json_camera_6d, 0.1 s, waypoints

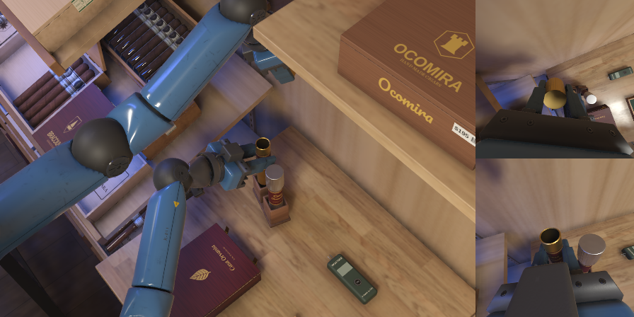R 55 -6 1325, 80 -19 57, 52 69 -50, 29. L 88 -174 1202, 35 31 88, 14 92 -37, 36. Camera 1269, -7 -55 -83
{"right": {"position": [0.055, -0.006, 1.325], "rotation": [0.304, -0.694, -0.653, 0.521, 0.695, -0.496], "gripper": 0.029}, "left": {"position": [0.088, -0.174, 1.202], "rotation": [0.926, -0.255, -0.279, 0.141, 0.917, -0.373], "gripper": 0.036}}

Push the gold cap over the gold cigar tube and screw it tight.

{"right": {"position": [0.056, -0.001, 1.332], "rotation": [0.304, -0.684, -0.663, 0.514, 0.704, -0.490], "gripper": 0.020}, "left": {"position": [0.088, -0.175, 1.201], "rotation": [0.926, -0.255, -0.279, 0.141, 0.917, -0.373], "gripper": 0.027}}
